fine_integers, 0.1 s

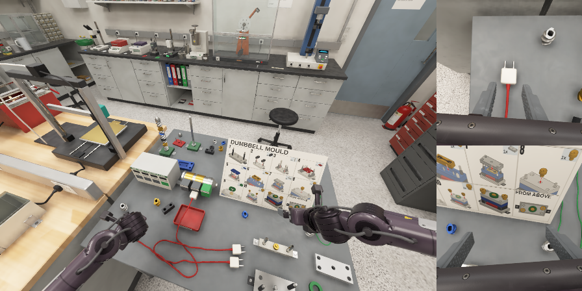R 386 -328 151, 54 -7 -84, -13 -99 0, 110. L 401 321 79, 26 47 -84, 87 -48 0, 39. Base. Camera 137 -8 756, 73 -7 -68, -10 -100 0
38564,-32805,15087,29688,-1992,8788,11000,40056,32053,7943,-23831,-14024,-6985,3862,0,0,0

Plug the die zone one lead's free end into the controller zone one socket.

38514,-32833,15094,29690,-1994,8789,11000,40157,32160,7691,-23856,-14019,-6993,3862,-10,1,2
